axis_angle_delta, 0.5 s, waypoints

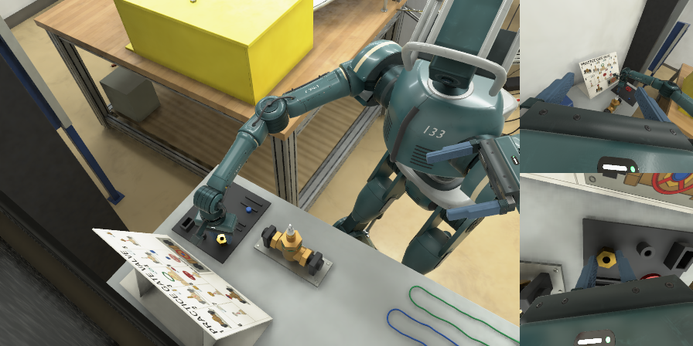R 622 -160 22, 0 0 -100, 70 -72 0, 34. L 297 224 497, 85 -46 -26, -48 -88 -3, 110. Base. Camera 716 440 1077, -23 -56 -79, -87 49 -10

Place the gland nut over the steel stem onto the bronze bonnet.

right position: -0.4 0.4 1.9; rotation: -0.01 0.00 1.00 3.5; gripper: 2.0
base: 0.0 0.0 0.0
